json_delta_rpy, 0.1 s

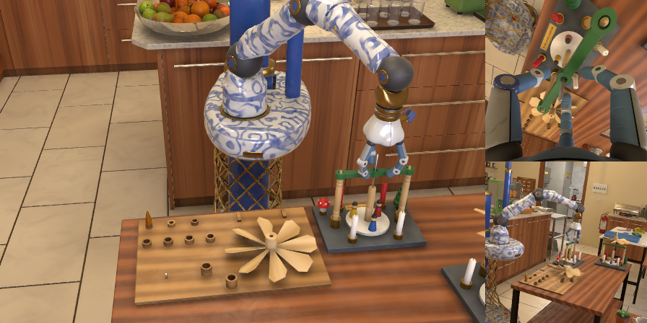R 495 349 191, -7 -3 -100, 98 20 -7, 50, tips 0 -34 147, 28 16 146, -28 17 147. Base. Camera 1608 121 901, -84 -7 -53, -8 100 0

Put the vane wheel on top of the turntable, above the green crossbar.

{"arm": {"position": {"x": 0.5, "y": 0.3, "z": 14.2}, "grip": 0.36}}
